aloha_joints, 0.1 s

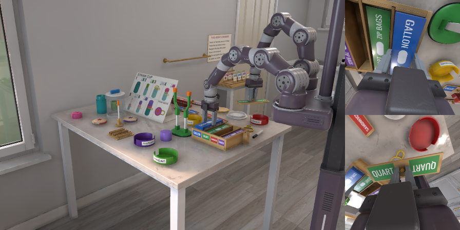R joints 21 11 40 107 1 23 22, 355 -302 1068, 1 1 -100, -70 -72 -1, 17. L joints -25 61 17 62 0 41 99, 518 -27 969, -1 0 -100, 96 -27 -1, 57. Torso joints 874. Base. Camera -141 1496 1555, 49 -82 -32, -86 -51 0
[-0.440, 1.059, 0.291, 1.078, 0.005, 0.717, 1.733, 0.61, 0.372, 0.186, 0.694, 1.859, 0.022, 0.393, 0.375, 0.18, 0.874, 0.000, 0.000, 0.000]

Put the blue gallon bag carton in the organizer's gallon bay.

[-0.439, 1.074, 0.296, 1.072, 0.005, 0.702, 1.732, 0.58, 0.372, 0.185, 0.694, 1.861, 0.023, 0.393, 0.375, 0.12, 0.874, 0.000, 0.000, 0.000]
